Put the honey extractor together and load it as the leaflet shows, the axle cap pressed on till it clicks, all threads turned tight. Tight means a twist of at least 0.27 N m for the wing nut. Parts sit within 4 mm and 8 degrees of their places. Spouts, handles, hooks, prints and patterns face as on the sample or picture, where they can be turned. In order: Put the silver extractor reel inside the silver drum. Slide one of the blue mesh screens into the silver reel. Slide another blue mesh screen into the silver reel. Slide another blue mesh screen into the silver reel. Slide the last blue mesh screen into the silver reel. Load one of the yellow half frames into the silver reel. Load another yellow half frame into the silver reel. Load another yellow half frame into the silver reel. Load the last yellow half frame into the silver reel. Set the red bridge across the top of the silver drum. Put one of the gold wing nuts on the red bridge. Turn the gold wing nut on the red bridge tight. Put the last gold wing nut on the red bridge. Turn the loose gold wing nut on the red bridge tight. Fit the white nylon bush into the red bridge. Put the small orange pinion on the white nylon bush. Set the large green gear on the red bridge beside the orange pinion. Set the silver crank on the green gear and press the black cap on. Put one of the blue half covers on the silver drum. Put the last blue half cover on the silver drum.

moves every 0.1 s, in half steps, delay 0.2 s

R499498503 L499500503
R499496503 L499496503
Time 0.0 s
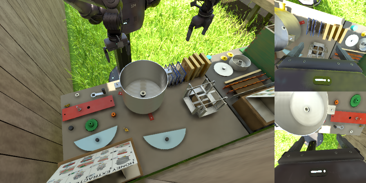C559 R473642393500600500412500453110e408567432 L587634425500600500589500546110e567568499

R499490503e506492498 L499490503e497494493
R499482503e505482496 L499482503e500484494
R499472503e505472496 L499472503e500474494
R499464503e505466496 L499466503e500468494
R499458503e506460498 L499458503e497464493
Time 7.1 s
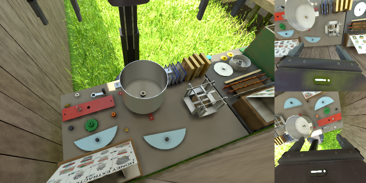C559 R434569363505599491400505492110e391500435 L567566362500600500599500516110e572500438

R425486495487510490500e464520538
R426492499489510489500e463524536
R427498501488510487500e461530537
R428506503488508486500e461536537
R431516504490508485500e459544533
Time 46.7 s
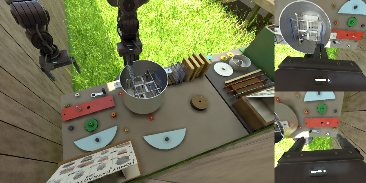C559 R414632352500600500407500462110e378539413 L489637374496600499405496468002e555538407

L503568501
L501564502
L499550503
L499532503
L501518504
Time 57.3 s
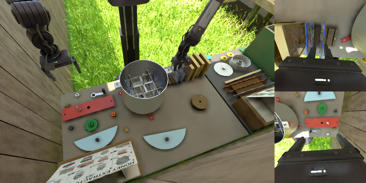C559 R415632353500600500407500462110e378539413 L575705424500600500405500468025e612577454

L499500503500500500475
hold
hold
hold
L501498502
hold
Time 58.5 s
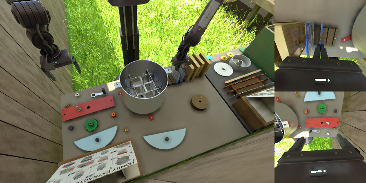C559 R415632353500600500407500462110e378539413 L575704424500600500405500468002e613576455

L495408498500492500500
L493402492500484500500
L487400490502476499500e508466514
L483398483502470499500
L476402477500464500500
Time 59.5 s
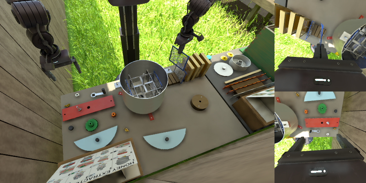C559 R415632353500600500407500462110e378539413 L567654415500600499425500434002e618560463

L445434442500458500500e460434415
L441442439500458500500e446430414
L437452435500458500500e437428418
L436460431500458500500e428432423
L436468426498458501500e426456428
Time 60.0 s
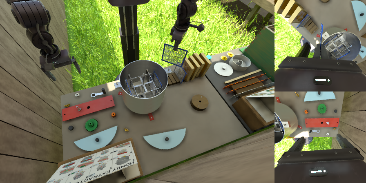C559 R415632352500600500407500462110e378539413 L552634400500600500457500410002e609544442

L435478425498458501500e430482433
L437490424500460500500e426498433
L437500422500462500500e415492437
L439512423498462501500e412500442
L444522423498464501500e419522448
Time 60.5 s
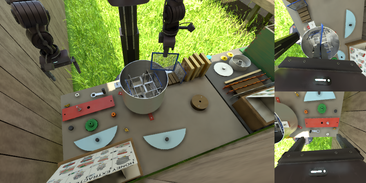C559 R414632353500600500407500462110e378539413 L534627379500600501496501400002e589534423

L452536433498468501500e426536454
L461546446498474501500
L478552468498482501500
L495556487498488501500
L503564497
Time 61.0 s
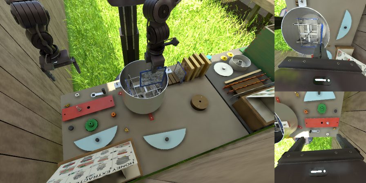C559 R414632352500600500407500462110e378539413 L520634360500600501525501403002e567539409

L503572503
L502564506
L501550504
L501534502
L503518503
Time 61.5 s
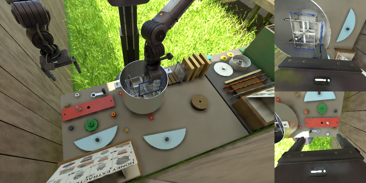C559 R415632353500600500407500462110e378539413 L518653356500600500533500405002e563551406

L503506503
hold
hold
hold
L501498504
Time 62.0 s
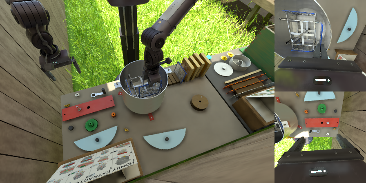C559 R414632353500600500407500462110e378539413 L518659356500600500532500405002e562554406

hold
L502498506
hold
L504496505
hold
L501498504
hold
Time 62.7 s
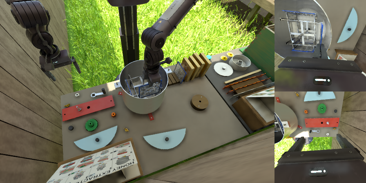C559 R414632353500600500407500462110e378539413 L518659356500600500532500405002e563554406

L501500504
L503504501
L503508501
L501508502
L501508502
L503508503
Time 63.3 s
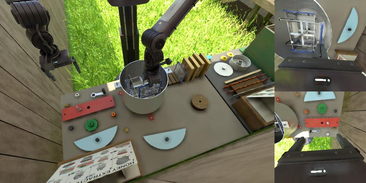C559 R414632353500600500407500462110e378539413 L518660356500600500532500405002e562555406

L504510505
L501510504
L501508504
L501508504
L501506504
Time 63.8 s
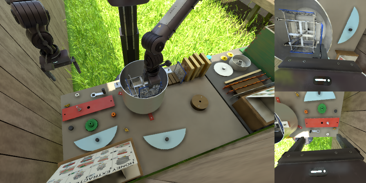C559 R414632353500600500407500462110e378539413 L518663356500600500532500405002e561557406

hold
hold
L501516504
L501538504
L501552504
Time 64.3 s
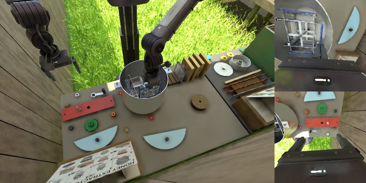C559 R414632353500600500407500462110e378539413 L518665356500600500532500405002e561558405

L503558501
L501560504
L502558506500500500500
L501546504
L501534504
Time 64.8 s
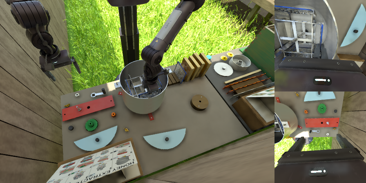C559 R414632352500600500407500462110e378539413 L518681356500600500532500405002e557568405

L501524502
L501518504
hold
hold
L501498504
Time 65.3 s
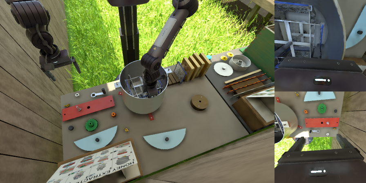C559 R414632353500600500407500462110e378539413 L518690356500600500533500405002e552575406

hold
L501498504500500500523
hold
hold
hold
hold
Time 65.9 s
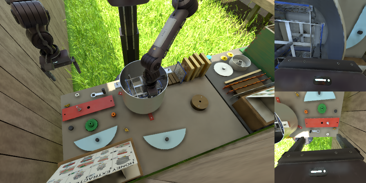C559 R414632353500600500407500462110e378539413 L518690356500600500532500405002e552575406

hold
hold
hold
L501474504
L503448503e515464494
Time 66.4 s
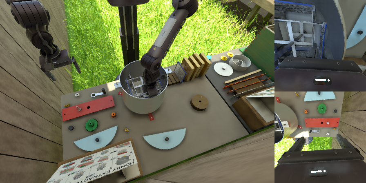C559 R414632353500600500407500462110e378539413 L518690356500600500533500405025e552575406

L505438502e517456495
L506440509e518460497
L517440521500494500500
L532440537500486500500
L547444554501476502500
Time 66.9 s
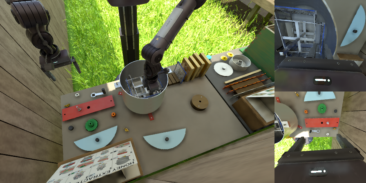C559 R414632353500600500407500462110e378539413 L518676357500600500533500406025e558566405

L560448569501466502500
L569458576500460500500e590474542
L571468580502458499500e584480548
L571478581502458499500e582488555
L571486581500456500500
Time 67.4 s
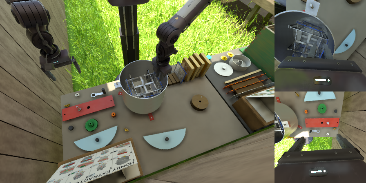C559 R415631353500600500407500462110e378538413 L534662374500600500559500419025e582556414

L573494581500454500500
L576504584502454499500
L576510582502452499500
L575518580500452500500
L572528577500454500500e547510585
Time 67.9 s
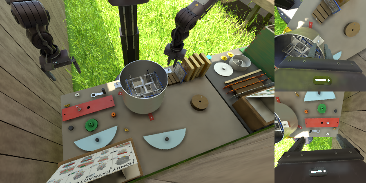C559 R414632353500600500407500462110e378538413 L554660396500600500588500452025e604556433

L569536576501454502500e536508585
L567546570500454500500e528518581
L563558567500456500500e520526578
L556568559500458500500e511528560
L550576551500462500500
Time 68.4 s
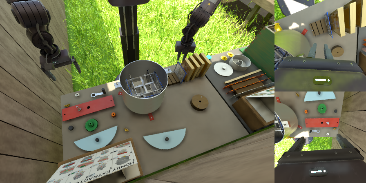C559 R415632353500600500407500462110e378539413 L573671416500600500600500496025e617559459

L536578537500468500500
L522572523499472498500
L509552512499480498500
L501532504500490500500
L499514503500496500500
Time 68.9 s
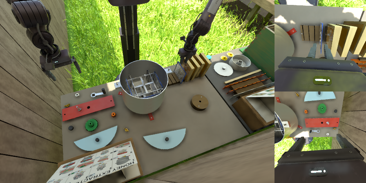C559 R415632353500600500407500462110e378539413 L584691427500600500596500528025e618566467

hold
hold
hold
hold
hold
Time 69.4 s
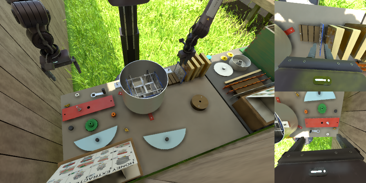C559 R415632353500600500407500462110e378539413 L584694427500600500595500531025e617568465

L499500498
hold
L498498501
hold
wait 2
L499516503
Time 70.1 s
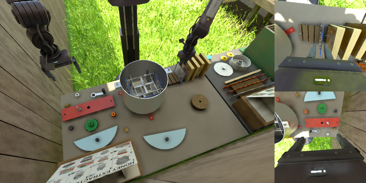C559 R415632353500600500407500462110e378539413 L584694426500600500595500531025e617568464

L497534503500498500500
L497540503
L499538503
L499532503
L499524503
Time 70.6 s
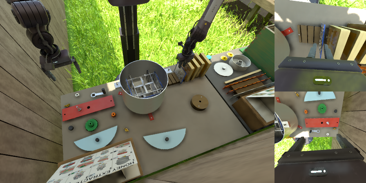C559 R415632353500600500407500462110e378539413 L583701426500600500595500532025e616571461

L501512502
hold
hold
L501498502500500500475
hold
hold
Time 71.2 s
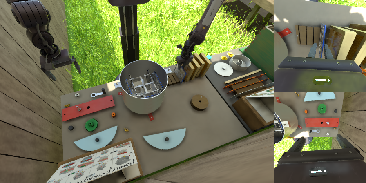C559 R415632353500600500407500462110e378539413 L583706427500600500595500532025e614575458

hold
hold
hold
hold
hold
L498474501
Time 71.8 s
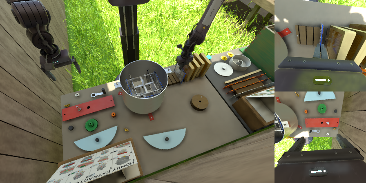C559 R415632353500600500407500462110e378539413 L584706427500600500595500532002e614575458

L498448501
L499430503
L499418503
L497406499500506500500
L493398494500514500500
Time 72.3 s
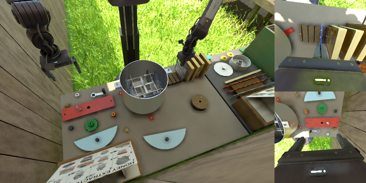C559 R415632353500600500407500462110e378539413 L583694427500600500595500532002e617570464

L488396492501522502500
L483396490501530502500
L479396485500534500500
L473398481500536500500
L465402477501538502500
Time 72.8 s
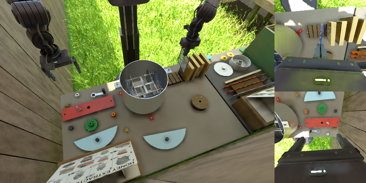C559 R415632353500600500407500462110e378539413 L580665424499600500599501513002e619561477

L457408472501540502500
Re503500497 L446414468500542500500e495478439
L439420466500542500500e492464426
L430428465501542502500e484450416
L423436464501542502500e472436408
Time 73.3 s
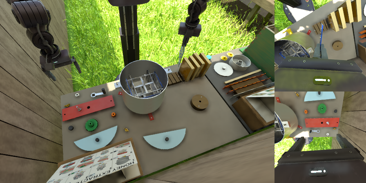C559 R415632353500600500407500462110e378539413 L569640416499600500597501475002e619557470

L415448465501542502500e457424403
L409460467501542502500e443418406
L406472469499540503500e433426413
L401482473499540503500
L399494478501540502500
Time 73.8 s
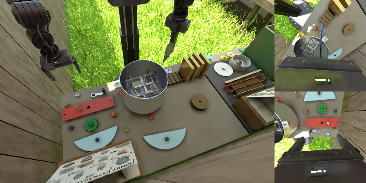C559 R415632353500600500407500462110e378539413 L549626407498600502581503442002e609538446

L396506483501540502500
L399518491501538502500e413498423
L402530498499536503500e413504433
L413542504499532503500
L428550507500528500500
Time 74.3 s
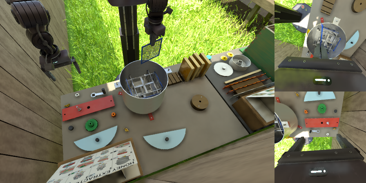C559 R414632352500600500407500462110e378539413 L517627400498600503551504414002e587531422

L454552510500520500500
L480554508499512503500
L494564507
L502572506
L502566506500500500500
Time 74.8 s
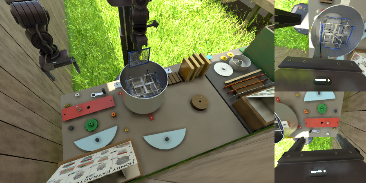C559 R414632353500600500407500462110e378539413 L503642402498600504532504405002e570538411

L500552504
L500534504
L500518504
L503506501
hold
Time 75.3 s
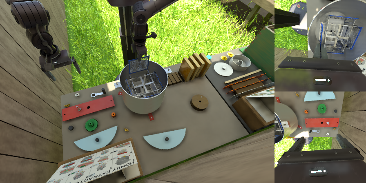C559 R414632352500600500407500462110e378539413 L502657402498600504532504406002e567549408

L503498503
hold
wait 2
L501498504
L502498506
hold
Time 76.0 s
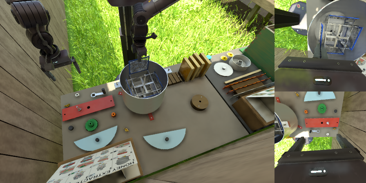C559 R414632353500600500407500462110e378539413 L502657402498600504533504406002e567549407

hold
hold
L503502503
L503506503
L501508504498502501500
L501508504
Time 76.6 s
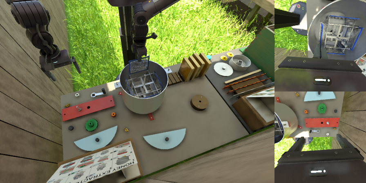C559 R414632353500600500407500462110e378539413 L503658403498600504532504406002e567549407

L501508504
L501510502
L501510502
L501510504
L501508504
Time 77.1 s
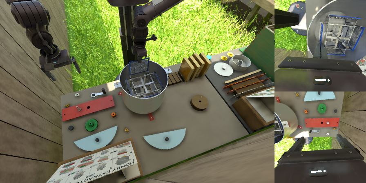C559 R414632353500600500407500462110e378539413 L503661403498600503532504405002e567551407

L501508504
L503506501
L503502501
hold
hold
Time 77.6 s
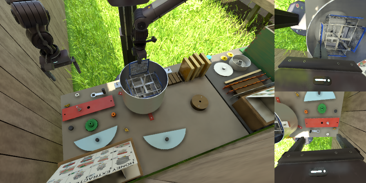C559 R414632353500600500407500462110e378539413 L503663403498600503532504405002e566553407

L500518504
L500538504
L500552504
L501558504
L502560506e480538497
L500558504
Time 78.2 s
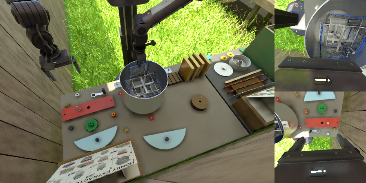C559 R414632353500600500407500462110e378539413 L502671403498600503532504405002e564559406

L500548504e493540503
L501536504e500542506
L501524502e502530506
L501516504e497520503
L501508504
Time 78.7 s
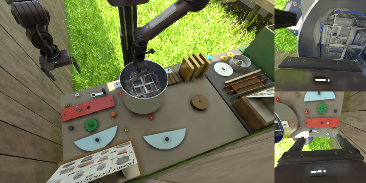C559 R414632353500600500407500462110e378539413 L502686404498600503532504405002e562570407

hold
hold
L503500501500500500523
hold
hold
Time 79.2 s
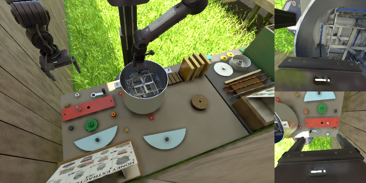C559 R414632353500600500407500462110e378539413 L502688404498600503532504405002e562572407

hold
hold
hold
hold
hold
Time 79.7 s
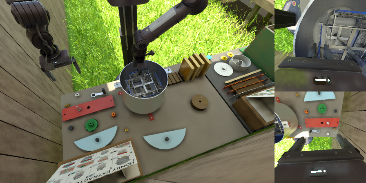C559 R414632353500600500407500462110e378539413 L502689404498600503532504405025e562572407

hold
hold
hold
hold
hold
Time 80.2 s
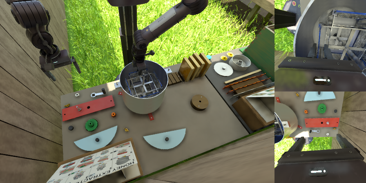C559 R414632353500600500407500462110e378539413 L502689404498600503532504405025e562572407

hold
L501474502500500500514
L503450501
L504444500
L505446502500502500500
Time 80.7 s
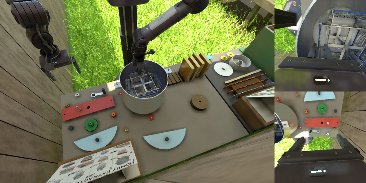C559 R414632353500600500407500462110e378539413 L502685403498600503532504405025e562571407

L517448506500510500500
L537452511499518498500e530454505
L559454519500526500500e549450515
L581458526500534500500e567446527
L593464528500538500500e573456538
